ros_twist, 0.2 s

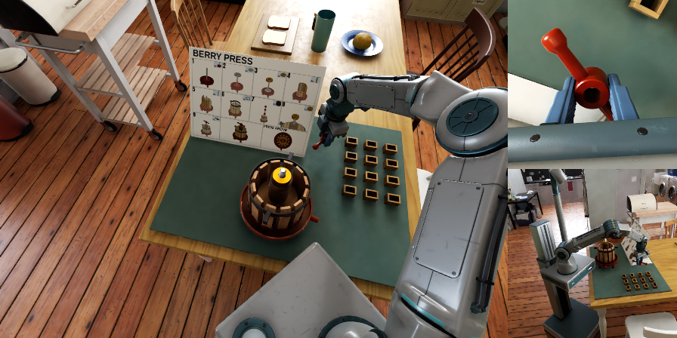R 467 451 74, 0 0 -100, -39 -92 0, 33. Base. Head 52 61. Camera -36 203 763, 30 38 -87, 79 -61 0

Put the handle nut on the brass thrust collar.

twist: {linear: {x: -0.089, y: -0.024, z: 0.219}, angular: {x: -0.01, y: 0.01, z: 0.11}}
gripper: {position: 0.022}
cmd_vel: {linear: {x: 0.000, y: 0.000}, angular: {z: 0.00}}
head: {pan: 0.00, tilt: 0.00}
